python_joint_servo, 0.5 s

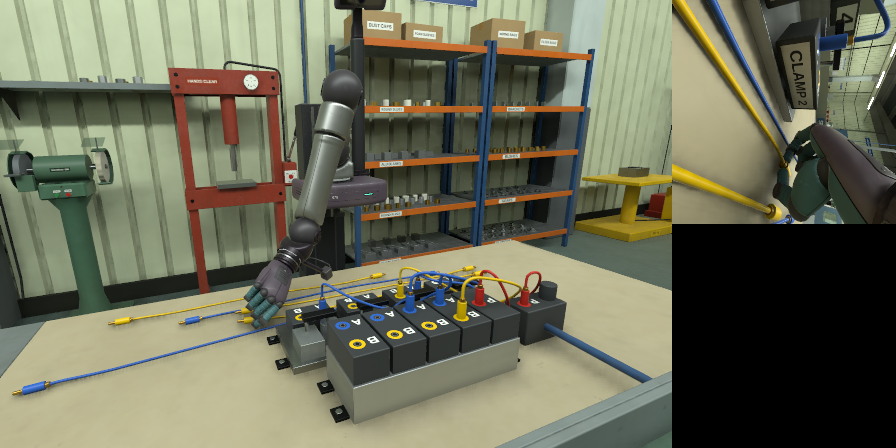R joints 16 65 -18 103 25 -36 -47, 487 -363 824, -14 -69 -71, 98 -20 0, 0, tips 18 36 106, 18 60 108, 7 44 65, -10 41 58, -21 40 52. Torso joints 745. Base. Camera 1193 -436 1212, -90 35 -25, 37 93 -3
arm.servo_j([0.283, 1.130, -0.311, 1.793, 0.431, -0.629, -0.828])
arm.gripper.move(0.000)
arm.move_thumb(0.018, 0.036, 0.106)
arm.move_index(0.018, 0.060, 0.108)
arm.move_middle(0.007, 0.044, 0.065)
arm.move_ring(-0.010, 0.041, 0.058)
arm.move_little(-0.021, 0.040, 0.052)
torso.move(0.745)
base.move(0.000, 0.000, 0.000)

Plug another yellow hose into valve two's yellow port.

arm.servo_j([0.313, 0.955, -0.298, 1.851, 0.407, -0.508, -0.795])
arm.move_thumb(0.018, 0.048, 0.098)
arm.move_index(0.021, 0.043, 0.098)
arm.move_middle(0.007, 0.045, 0.062)
arm.move_ring(-0.011, 0.042, 0.054)
arm.move_little(-0.022, 0.042, 0.049)
